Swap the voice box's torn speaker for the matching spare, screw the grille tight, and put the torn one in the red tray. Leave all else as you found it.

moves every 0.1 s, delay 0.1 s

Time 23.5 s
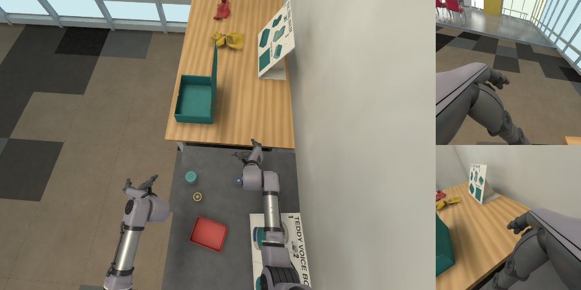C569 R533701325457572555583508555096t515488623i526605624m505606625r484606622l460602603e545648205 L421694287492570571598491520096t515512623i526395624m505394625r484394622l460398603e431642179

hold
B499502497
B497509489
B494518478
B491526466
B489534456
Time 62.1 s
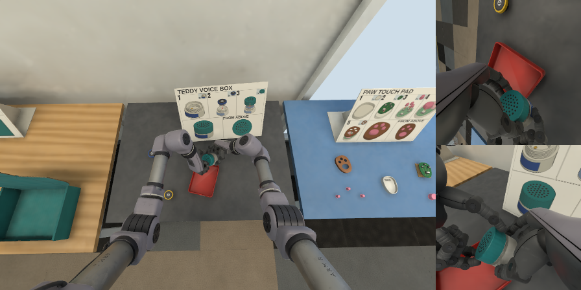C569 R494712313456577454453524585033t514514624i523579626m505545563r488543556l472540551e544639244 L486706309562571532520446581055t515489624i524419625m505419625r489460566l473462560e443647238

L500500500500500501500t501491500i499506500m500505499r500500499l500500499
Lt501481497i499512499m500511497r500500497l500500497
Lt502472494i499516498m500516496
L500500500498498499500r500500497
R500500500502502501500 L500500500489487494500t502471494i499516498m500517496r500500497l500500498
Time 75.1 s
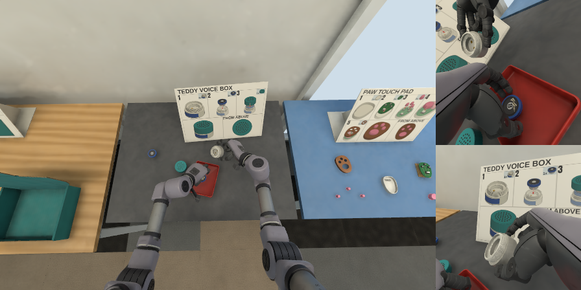C569 R501705320431573506492485599034t515513624i523578626m505545563r488543556l472540551e544650219 L480726293500600500443500418055t515489624i524419626m505418625r488458562l473462557e441652202

L496472502500501500500t500502500i500497500m500497500
L488468506499502500500t500504500i500495500m500495500l500500501
R497502498 L476475512498504500500m500496500
R493506494 L463488519498507501500
R489510489 L455498522498509501500
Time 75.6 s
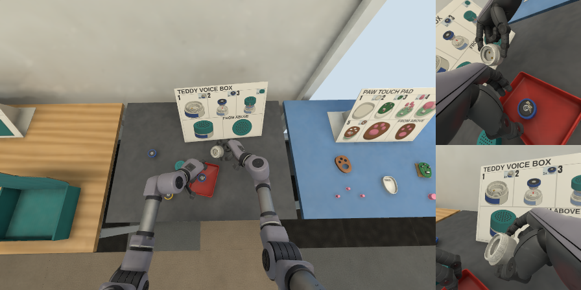C569 R497705325431573506492485599034t515513624i523578626m505545563r488543556l472540551e540649224 L471712300500600499441499419062t515492624i524414626m505414625r489459566l473462559e432651207

R487511488 L453501522497508500500
R487511488 L453501523498507500500
R488510489 L454501523499505500500
R492508491 L454502523499504500500
L453502523500503500500
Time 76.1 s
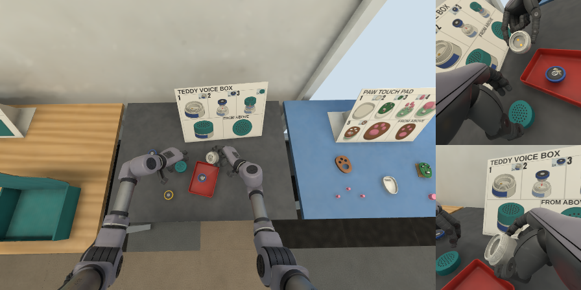C569 R495711313431573506492485599034t515513624i523578626m505545563r488543556l472540551e539650215 L451713307499600495430496429064t515492624i524414626m505414625r489459566l473462559e417648218

L453501523
R500500500 L454501522502500500500
L453502522
Rt507537490 L454502521503499500500
L459501519503498500500
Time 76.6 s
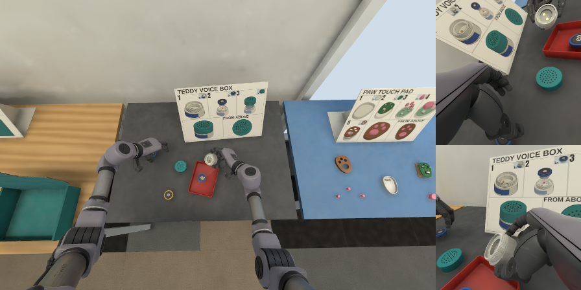C569 R494712312431573506492485599034t515513624i523578626m505545563r488543556l472540551e538650214 L426714319500600496428497430064t515493624i524414626m505414625r489459566l473462559e406642231

R501500500 L466501515503498500500
L479501510
L491501505
hold
L500500500
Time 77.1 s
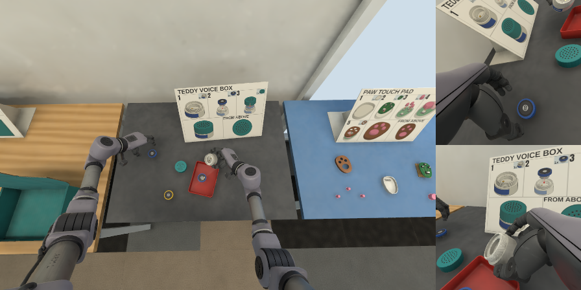C569 R494712312431573506492485599034t516513624i523578626m505545563r488543556l472540551e538650214 L411714326500600500430500429064t515493624i524414626m505414625r489459566l473462559e403637239

hold
L502505499t500497500i500503500m500503500
L506513497t501494500i500502500m500502500
L509519497t500498500i500501500m500501500
L507520498500501500500t500498500i500501500m500501500
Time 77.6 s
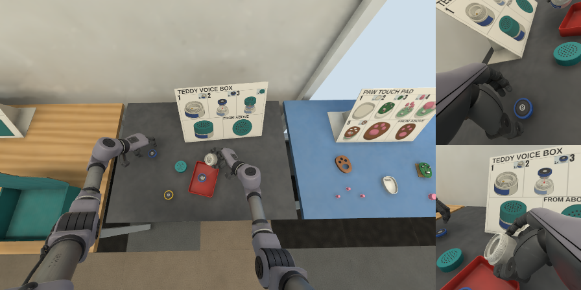C569 R494712312431573506492485599034t516513624i523578626m505545563r488543556l472540551e538650214 L412718325500600500430500429058t515489624i524416626m505416625r489459566l473462559e404638239

L504519499t500494500i500504500m500504499r500500499l500500499
L501519499t500499500i500501500m500502500r500501500l500501500
L501514500t500496500i500503500m500504500
L500506500t500496500i499506500m500506500l500500501
Lt500494500i499509500m500509500
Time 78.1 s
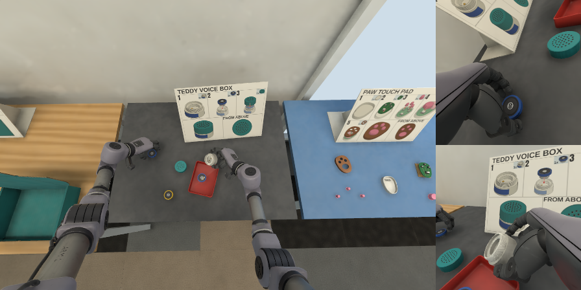C569 R494712312431573506492485599034t516513624i523578626m505545563r488543556l472540551e538650214 L414727325500600500429500430052t515485624i524418626m505419625r489460566l473463559e409637245

L499500500500499500500t500496500m500505500
Lt500497500i500505500m500505500
L500500500t500497500i500504500m500504500
Li500503500m500502500l500500499
Lt501490499i500505499m500503499r500499498l500500497
Rt504537490 Lt501483497i499507498m500506498r500500497
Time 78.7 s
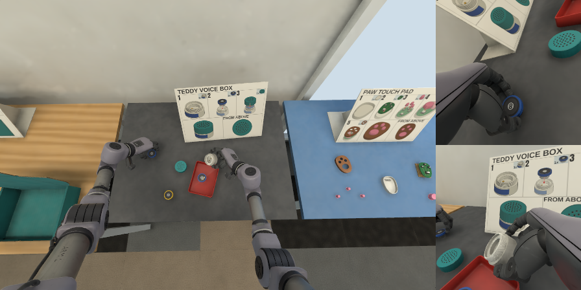C569 R494712312431573506492485599034t516513624i523578626m505545563r488543556l472540551e538650214 L414727325500600500430500429039t515481624i523427626m505428625r489460566l473462559e409637245

L500494500i499508498r500500497
L500482500t501482496i499510498m500509498r500500497l500500498
L506474498501500498500r500500497l500500498
L518473494503501494500r500500497l500500498
L532477489505502490500t502483496r500500497l500500498
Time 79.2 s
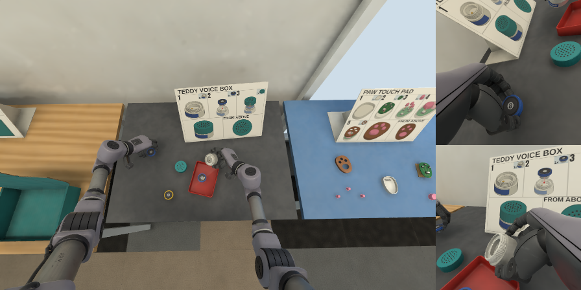C569 R494712312431572506492485599033t514513624i523578626m505545563r488543556l472540551e538650214 L416719324502600501430502429036t515479624i523428625m505428625r489460561l473462556e406639239

L541483487506502487500
L545487486507502485500t502484496m500508497r500499497l500499498
L546488485507501484500t502485497l500499498
L545488485506500484500i499509498l500499498
Rt508537490 L545488486506499484500m500507498r500499499l500499498
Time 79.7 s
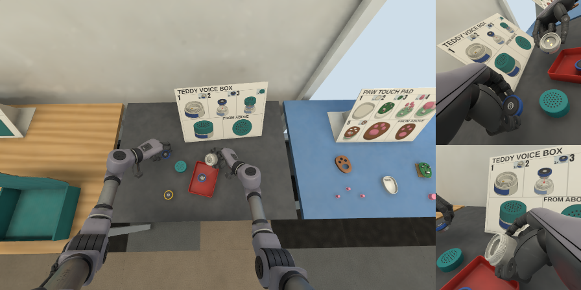C569 R494712312431573506492485599033t514513624i523578626m505545563r488543556l472540551e538650214 L439710317526596512431527433036t515480624i523428625m505429625r488459557l473461553e409645225

L546488486507499485500t501483496
L547489485507498485500
L546489485506496485500t501483497r500499499l500499499
L546489486505495484500
L544490487505495485500
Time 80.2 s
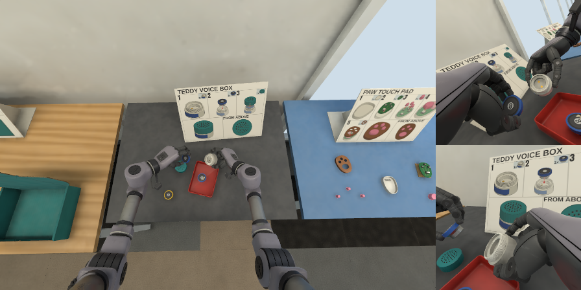C569 R494712312431573506492485599034t516513624i523578626m505545563r488543556l472540551e538650214 L464703310550583524445552434036t515480624i523428625m505429625r488458556l472460551e422650212

L542493488505496487500
L534499493503497491500t502485497
L523507500501498495500
L513509504
L505505503t501486497i499507499m500506498
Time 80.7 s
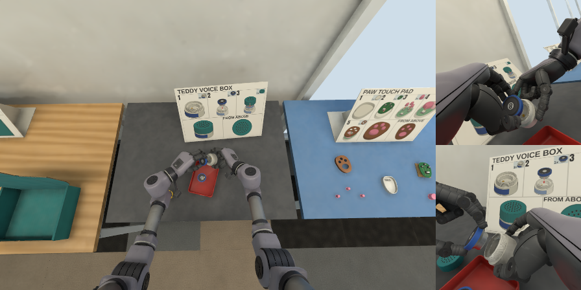C569 R490711317431573506492485599034t516513624i523578626m505545563r488543556l472540551e534649220 L478701312562572532460564435036t515480624i523428625m505429625r488457556l472460550e434651211

Rt504537490
hold
hold
hold
L502503502
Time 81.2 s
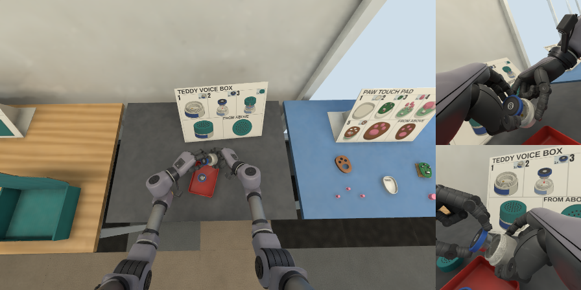C569 R494712312431573506492485599033t514513624i523578626m505545563r488543556l472540551e538650214 L483703307562572532459564435036t515480624i523428626m505429625r488457556l472460550e439652207

L505506504
L506506504501501500500
L506506503501501501500
L505506502
L505505503t501489498i500506499m500505499
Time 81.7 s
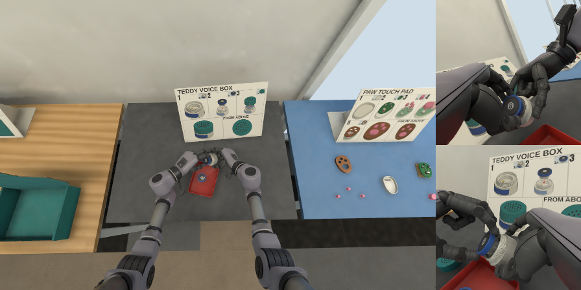C569 R494712312431573506492485599033t514513624i523578626m505545563r488543556l472540551e538650214 L485706309562572532458564436036t515480624i523428626m505429625r488457556l472460550e441652210

L503504502t500496500i500502500m500502500
Rt508537490 Lt500501500i500499500m500499500
L500501500499499500500
Li500499500m500498500
Lt500501500i500499500
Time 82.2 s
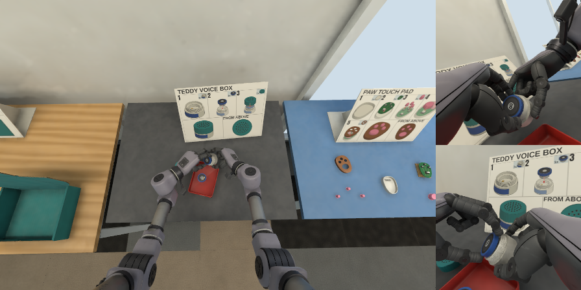C569 R494712312431573506492485599034t515513624i523578626m505545563r488543556l472540551e538650215 L486706309562572532459564435040t515482625i523427626m505428625r488457556l472460550e442652211

Lt500503500i500497500m500496501
Lt500507500i501493500m500491501r500501503l500501503
Lt500508500i501491500m500486501r500502506l501502505
Lm500487501r500502508l501503506
Lt500502500m500496500l500501505
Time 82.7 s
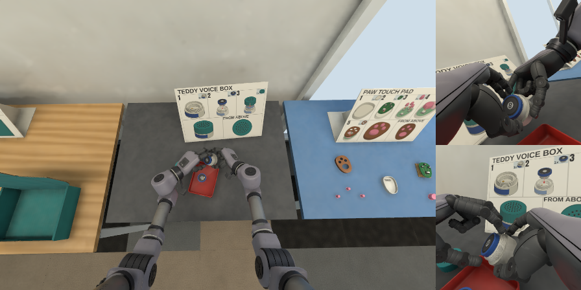C569 R494712312431573506492485599034t516513624i523578626m505545563r488543556l472540551e538650214 L486707309562572532459564435056t515489625i524419626m505417626r488459560l473461554e442652211

Lm500501500r500500504l500500504
L496495498
L488486494r500500502
Rt505537490 L479486492498501503500t500504500i500496500m500497500
L474494495494504508500t500507500i501493500m500494500
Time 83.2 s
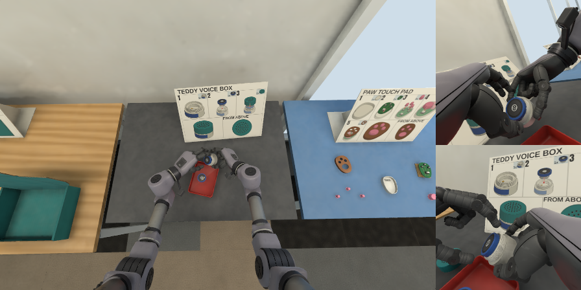C569 R490711317431573506492485599034t516513624i523578626m505545563r488543556l472540551e534649220 L479702313561573531459563435058t515490625i524417626m505416626r489460565l473462559e436651214

L474503499491505512500
L475509502490505514500
L477512502490503515500
L479513503490501515500l500500501
L479513502490499516500
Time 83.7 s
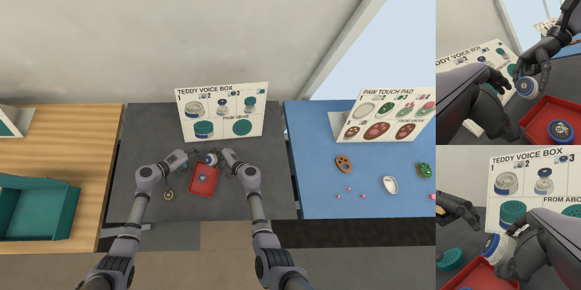C569 R494712312431573506492485599034t515513624i523578626m505545563r488543556l472540551e538650214 L469707307543589514442540429071t515496625i524410626m505410626r489460566l473462559e427651210

L479513502492498517500
L479513502493496517500
L480513502494494517500
L482513501495494516500
L484511500496494515500
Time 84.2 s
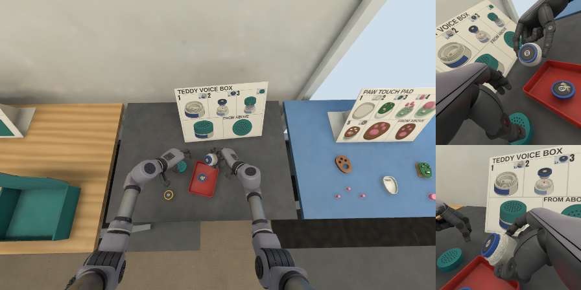C569 R494712312431573506492485599034t515513624i523578626m505545563r488543556l472540551e538650214 L457715308513599503439511421072t515497624i524410626m505410626r489460566l473462560e421650213

L487508500497495512500
hold
L499501501
hold
hold
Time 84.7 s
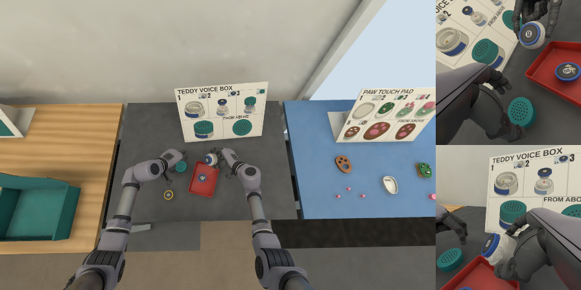C569 R494712312431573506492485599034t515513624i523578626m505545563r488543556l472540551e538650214 L452718308500600500443500418072t515497624i524410626m505410626r489460566l473462560e420650214

L500510500t500497500i500502500m500502500
L500520500i500501500l500500499
L500524500500501500500t500491500i500504500m500505499r500500498l500500498
L500521500t500499500i500501500m500502500r500501500l500501500
L500512500t500497500i500504500m500505500
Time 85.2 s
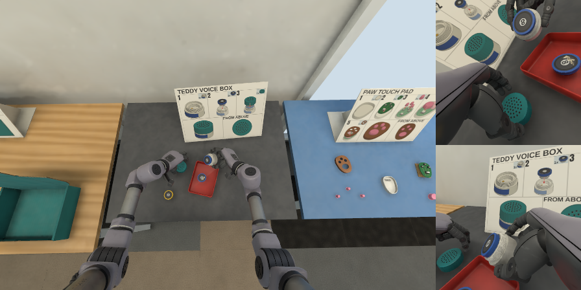C569 R494712312431573506492485599034t515513624i523578626m505545563r488543556l472540551e538650214 L452726308500600500442500418063t515491625i524412626m505413625r489460565l473462559e422650216

L500504500t500496500i499507500m500505500r500500501l500500501
L500500500500499500500t500496500i499510500m500505500
Lt500496500i500504500m500505500
Lt500501500i500499500m500505500
Lt500495500i500502500m500502500
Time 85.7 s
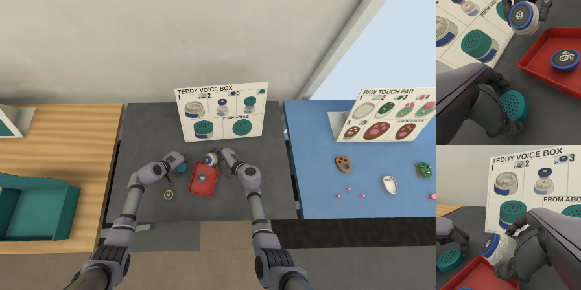C569 R494712312431573506492485599034t515513624i523578626m505545563r488543556l472540551e538650214 L452728308500600500443500418055t515489625i524419626m505420625r489460566l473462560e423650217

Lt501487499i500506499m500504499r500500497l500500497
Lt501481498i499509499m500506499
L500498500m500507498r500500497
L501486500500499500500t501482497i499510499m500509498r500500497l500500498
L502474500500498498500l500500498
L508471500500496493500r500500497l500500498
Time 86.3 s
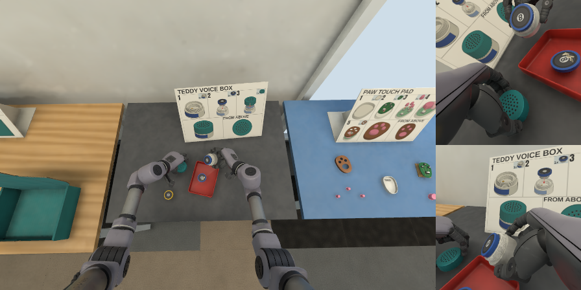C569 R494712312431573506492485599034t515513624i523578626m505545563r488543556l472540551e538650214 L452726308500600500443500418051t515487624i523420625m505420625r489460562l473462556e423650216

L514475500501492487500m500509498r500500497l500500498
L518480500501490484500
L519484499501490483500r500499497l500499498
L519485499501489483500
L519485499501489484500
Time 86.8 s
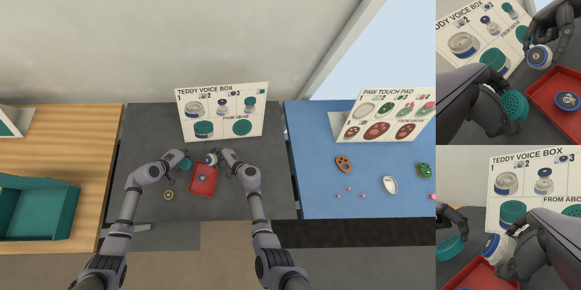C569 R494712312431573506492485599034t515513624i523578626m505545563r488543556l472540551e538650214 L460713308522598503457512411051t515487624i523420625m505420625r488460558l473462553e422650210

L519485499500489484500i499510499r500499499l500499498
L519485500500489484500
L519486499499489484500
L519487499499488484500
L520487499499488484500
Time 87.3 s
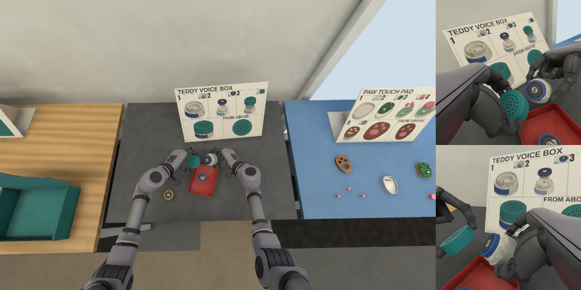C569 R494712312431573506492485599034t515513624i523578626m505545563r488543556l472540551e538650214 L471704307548587510481521404051t515487624i523420625m505420625r488458556l472461551e427651204

L520490500499489485500
L519499503499493489500
L517508505500496495500
L511507505
L504504502500500500500
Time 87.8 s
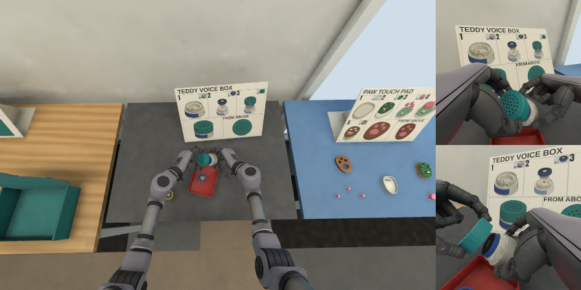C569 R494712312431573506492485599034t515513624i523578626m505545563r488543556l472540551e538650214 L482702309564575517501522402051t515487624i523420625m505420625r488458556l472461551e438652201

hold
hold
hold
hold
L501502501
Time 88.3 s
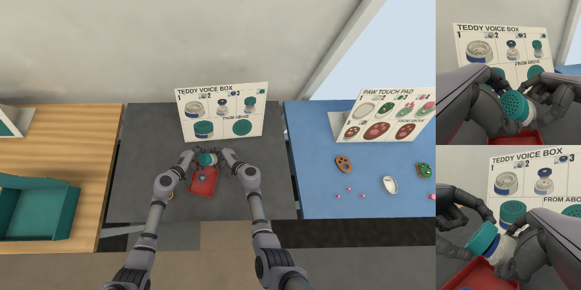C569 R494712312431573506492485599034t515513624i523578626m505545563r488543556l472540551e538650214 L483703309564575517501522402051t515487624i523420625m505420625r488458556l472461551e439652202

L503503502
L504504502
L503503501
L502503501
L502503501t503482498r500499500l500499500
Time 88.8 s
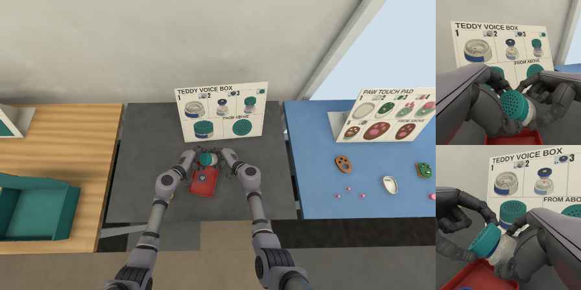C569 R494712312431573506492485599034t515513624i523578626m505545563r488543556l472540551e538650214 L484704310564575517501522402051t515487624i523420625m505420625r488458556l472461551e440652203

L502502499
L502502497
L502502496501499500500
L502502497503498500500
L502501497505496500500
